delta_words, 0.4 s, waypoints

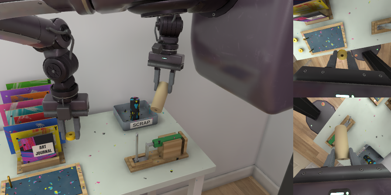R 67 405 805, -6 98 -17, -93 1 36, 37. L -202 458 606, 0 100 0, 100 0 9, 27. Base. Camera 1458, 1 48 88, 100 -3 0

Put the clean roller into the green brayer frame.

R left 14 near 18 tipaway 11 ccw 18 tipright 2 close 10 L right 1 close 27 B500500500
